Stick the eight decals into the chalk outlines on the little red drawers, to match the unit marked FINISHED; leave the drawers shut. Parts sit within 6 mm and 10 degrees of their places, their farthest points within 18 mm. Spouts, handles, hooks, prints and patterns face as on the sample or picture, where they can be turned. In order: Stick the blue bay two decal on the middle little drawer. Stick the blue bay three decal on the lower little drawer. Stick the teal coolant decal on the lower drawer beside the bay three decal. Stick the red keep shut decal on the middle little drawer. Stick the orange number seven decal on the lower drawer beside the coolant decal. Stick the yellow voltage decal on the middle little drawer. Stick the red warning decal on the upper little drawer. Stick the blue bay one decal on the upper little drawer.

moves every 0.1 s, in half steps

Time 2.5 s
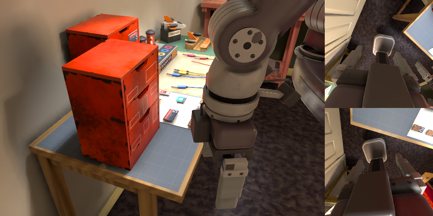C534 R540604393501600500494500600094e563480400 L521582322500600500494500600094e570475320

hold
hold
R502504512500494500500
R495512525500488500500
R490524541500480500500
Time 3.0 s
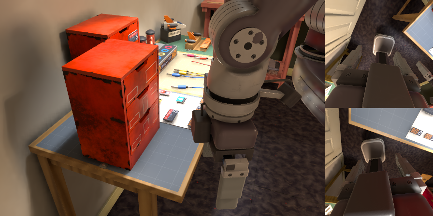C534 R539606396501600500488500599094e561481401 L522582322499600500494500600094e570475320

R487532557501470502500
R485536564501466502500
R488536565501464502460
R487536563501464502460
R486536561503464501460
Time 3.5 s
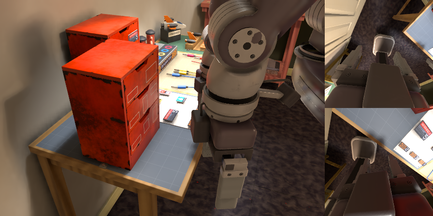C534 R535616413500600500456501590053e552489412 L521582322499600500494500600094e571475320

R490534558503464501480
R488534554501464502500
R487532551501464502500
R488532548503464501500
R492530547503464501500
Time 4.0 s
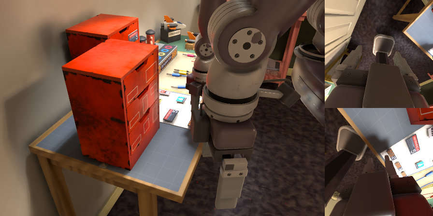C534 R532626427500600500428500570034e545499423 L521582322499600500494500600094e571475320

R491530543500464500500
R490528539500464500500
R490528539501464502500
R491530537501468502500
R492528534500474500500e497532528 Le496500501
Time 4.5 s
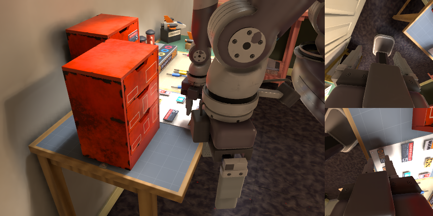C534 R529635437500600500410500543034e540507433 L521582322500600500494500600094e571475320

R494522525500484500500e501524523
R496514518499494503500e499520515
R497506509501498502500e499510509
Re501502502
hold
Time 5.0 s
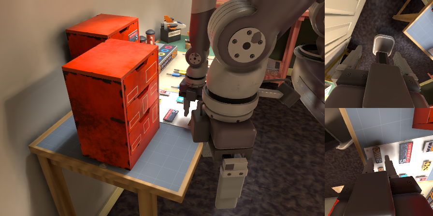C534 R528638441500600500408500538034e539511437 L521582322500600500494500600094e570474320

hold
hold
hold
R504498499
hold
hold
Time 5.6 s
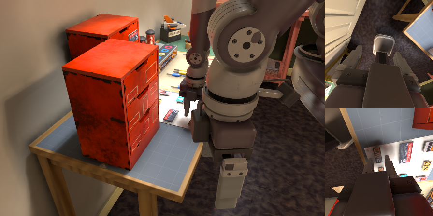C534 R528638441500600500408500538034e540511437 L521582322500600500494500600094e571475320

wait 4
R503504497
R503512495
R503520495498500501500
R503522495e499524498 Le498498501
R503518495e502518499
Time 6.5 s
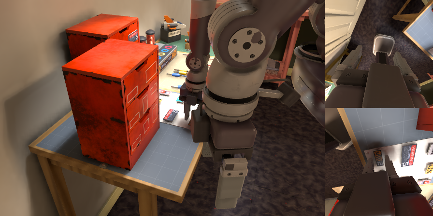C534 R529642440500600500408500538034e539515436 L521582322500600500494500600094e570474320

R501510497
hold
hold
R502498499
R502498499500500500479
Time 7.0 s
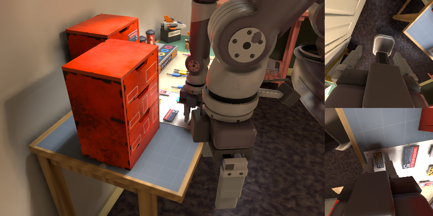C534 R529644440500600500408500538034e539517436 L521582322500600500494500600094e571475320

hold
hold
hold
hold
R502494499
R502490499500500500490
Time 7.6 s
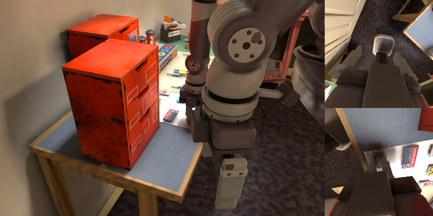C534 R528643440500600500408500538021e539517436 L521582322500600500494500600094e571475320

R502484499
R501480497502500506500
R501478497504500513500e541486484 Le498498501
R501480496506500519500
R500480494506500523500
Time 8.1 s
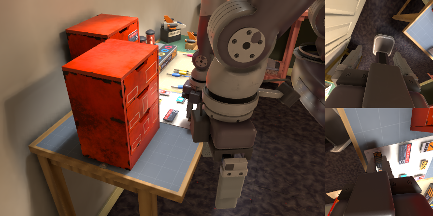C534 R528638439489599504408488538021e546513433 L521582322500600500494500600094e570474320

R500480494506500523500
R498480494508500523500
R496482489507500521500
R495482485504498520500
R492478482503498522500
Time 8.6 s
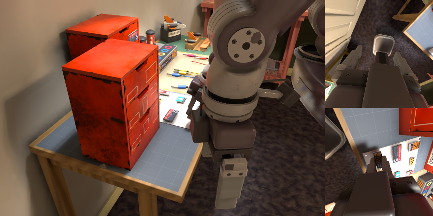C534 R527633436469595508413468536021e551510430 L521582322500600500494500600094e570474320

R487470473506500530500
R482464464505500534500
R477462455503498535500
R472460448501498535500
R467460444504498537500
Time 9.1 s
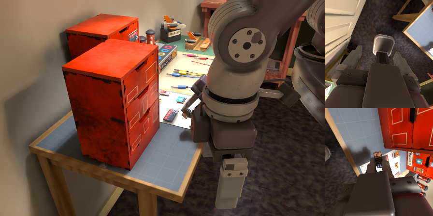C534 R520623425440579512427440534021e554508419 L521582322500600500493500600094e570474320

R464460440506500536500
R462462437507500534500e573518434 Le500498500
R460464435511502534500e557522431
R465466438513504532500e498524423
R464474442518504528500
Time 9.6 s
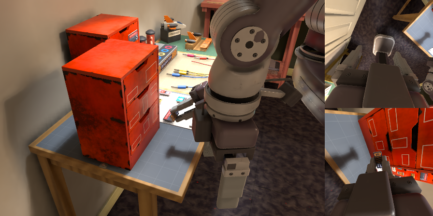C534 R509614408419555520451417528021e561512400 L522582322499600500493500600094e570474320

R460478448520506529500
R463480453522508529500
R469480458521508527500
R473484463521508527500
R473488469520506527500
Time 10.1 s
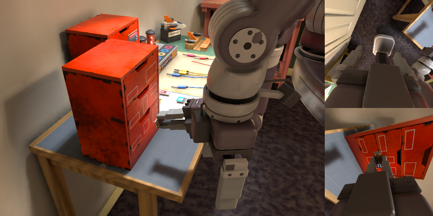C534 R498609396410526535476404511021e560524382 L521582322499600500494500600094e570474320

R473492475516504529500
R477494480514502529500
R483496487511500528500
R491498492509498520500
R497498497504498511500
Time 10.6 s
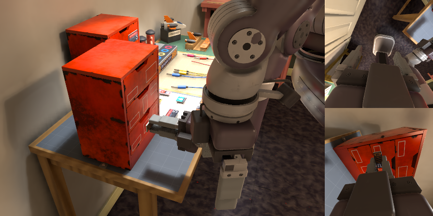C534 R493608392407501538499400501021e558539377 L521582322500600500494500600094e570474320

R500498500501500504500
hold
hold
hold
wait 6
R490500508500498500509
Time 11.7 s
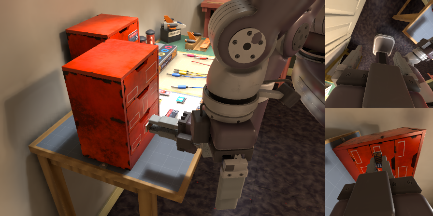C534 R493608392407500538500400500021e558540377 L521582322500600500494500600094e570474320

R477500514
R466500518501496502500
R460502519501494502500
R468502517
R478498511
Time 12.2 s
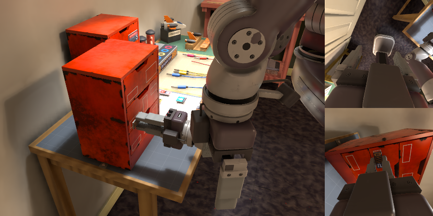C534 R483609396406499535501400500021e553542383 L521582322500600500494500600094e570474320

R487498506
R493498504
R495498504
R493498504
hold
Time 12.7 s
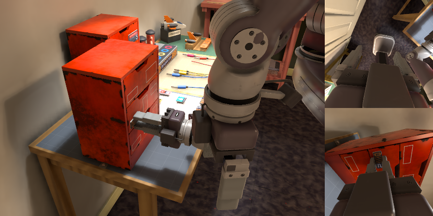C534 R482609396406500535500400500021e552542384 L522582322499600500494500600094e570474320

R493498504498498501510
R493498504498500501509
R493500504500500500500
R497500503
hold
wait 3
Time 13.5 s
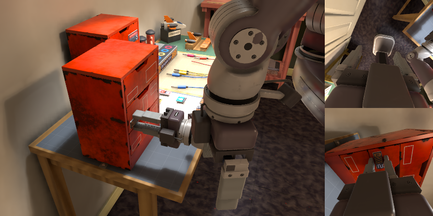C534 R482609396406500534500400500030e552542384 L522582322499600500494500600094e570474320

R504498501
R514500498
R529500493499500496500
R539498491497500492500
R537496498492500484500
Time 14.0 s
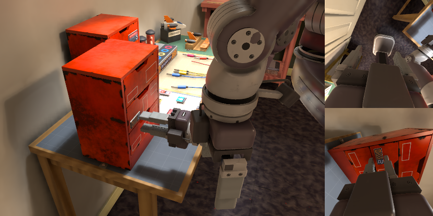C534 R488609395406505534495400502030e554540382 L521582322500600500494500600094e570474320

R533498510490500476504
R533502523487498473500
R534506533484496470500
R537506543482496470500
R543508549482494470500
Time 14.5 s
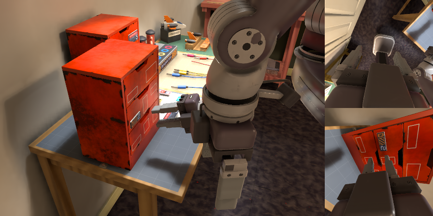C534 R497610403411535528468406515034e557523388 L521582322500600500494500600094e570474320

R548514556482494470500
R550516563480496473500
R553518571482496472500
R557522576486498469500
R559526582491500467500
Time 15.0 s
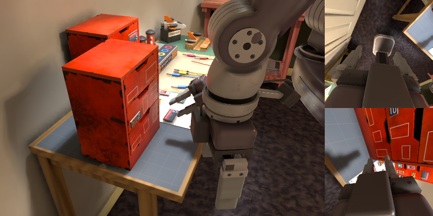C534 R512616422424563517443423528034e559511409 L521582322500600500494500600094e570474320

R557526582495502466500
R556528581498504467500
R553530579499506466500
R550530574501506464500
R543530568501506464500
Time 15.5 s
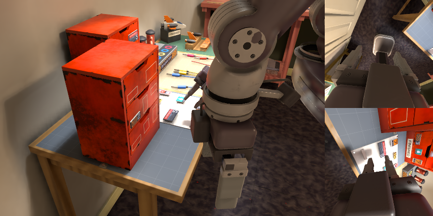C534 R527625443449584518422446532034e561507429 L521582322500600500494500600094e570474320

R539532561499504465500
R535532554497504465500
R528530546493504466500
R520528535489502468500
R515524527486500469500
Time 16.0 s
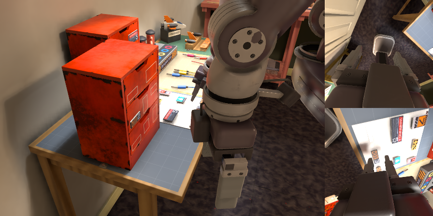C534 R535633456479597511410476536034e559508441 L521582322499600500494500600094e570474320

R513520519484500470500e466512537 Le502500499
R508518510487500475500e450510540 Le502502499
R502514506490500482500e445508537 Le500504500
R499512504492500488500e449506536 Le500504500
R501510502495500491500
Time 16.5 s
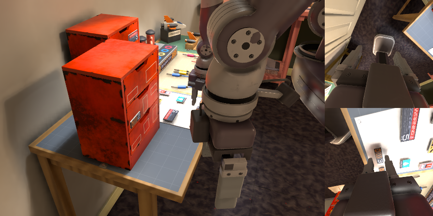C534 R536638458498600500407498538034e546511452 L521582322500600500494500600094e570474320

R501510502496500495500
R500504500
R497500499500500500500
hold
hold
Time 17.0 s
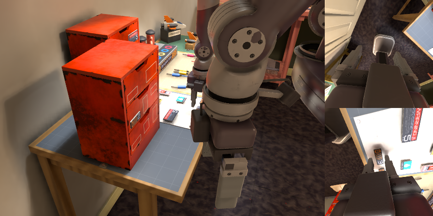C534 R536640458500600500407500538034e543513453 L521582322500600500494500600094e570474320

hold
R502498499
hold
R501496497
hold
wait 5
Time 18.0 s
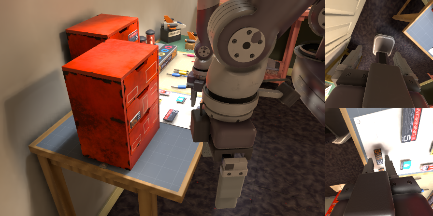C534 R536639458500600500407500538034e543512453 L521582322500600500494500600094e570474320

R503504497
R503510497
R501514497
R501514497
R501512497
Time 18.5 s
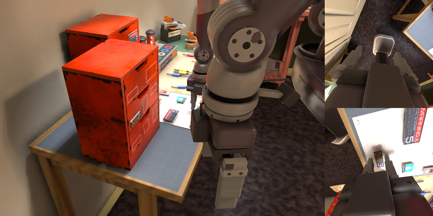C534 R536643458500600499407500538034e543516453 L521582322500600500494500600094e570474320

R502506499
R502502499
hold
hold
hold
R502498499500500500479
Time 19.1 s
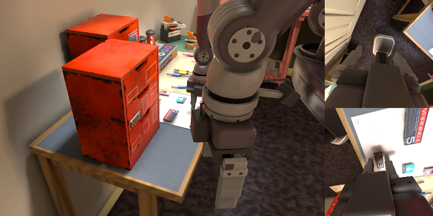C534 R536644458500600500407500538034e543517453 L521582322500600500494500600094e570474320

hold
hold
hold
R501494497
R501488497
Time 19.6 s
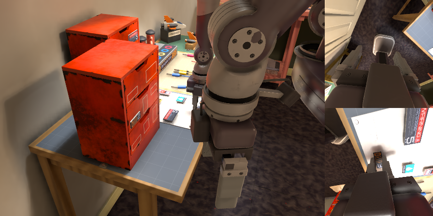C534 R536643458500600500407500538021e543517453 L521582322500600500494500600094e570474320

R500482500504500505490
R499478498506500511500
R503476495509500514500e549486465 Le498498501
R499476490513500519500e560490453 Le498496501
R499480484514500525500e543490458
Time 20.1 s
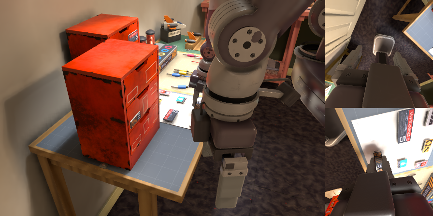C534 R535638457486599508408484537021e553513446 L522582322499600500493500600094e570474320

R495482478516500530500e522492470
R488482470514500531500e509496470
R481480460511500532500
R476480451509498535500
R470482442506498536500
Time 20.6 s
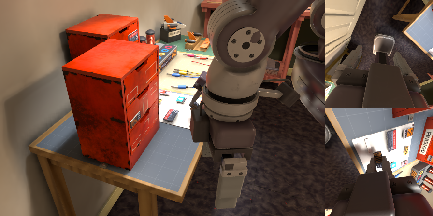C534 R529633447457588519418453533021e556512436 L521582322500600500494500600094e570474320

R464486436501496535500
R457488428499496536500
R451490421499496536500
R449492416499496536500
R448492412501496535500
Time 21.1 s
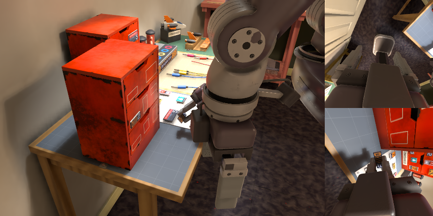C534 R516630426430569519438428531021e552520418 L521582322500600500494500600094e570474320

R446494413507498535500
R445496415511500534500
R448498420514504531500
R451498428518506528500
R456498437520506527500
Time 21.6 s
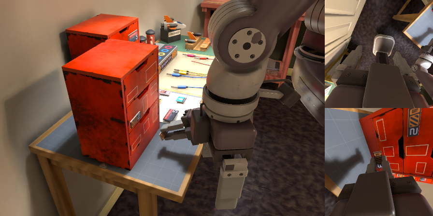C534 R501629405414541529463409520021e552534391 L521582322499600500494500600094e570474320

R458500444521506527500
R463500453520506527500
R467500463518506530500
R472500473516504530500
R479500480514500529500
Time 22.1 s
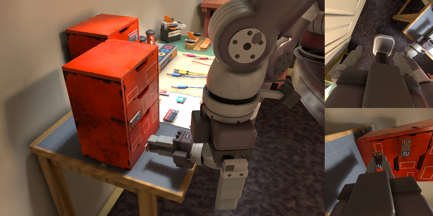C534 R491629395408510538491401504021e554554378 L521582322499600500494500600094e570474320

R486500488509498522500
R492500494505498515500
R497498499
R501498502501500502500
hold
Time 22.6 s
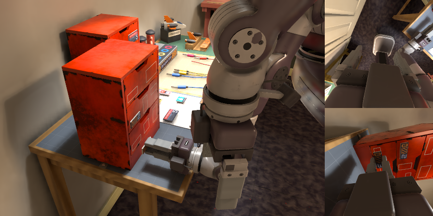C534 R489629393407500538500400500021e555562378 L521582322500600500494500600094e570474320

hold
hold
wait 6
R494498506500498500509
R482498510500496500500
R475500513500496500500
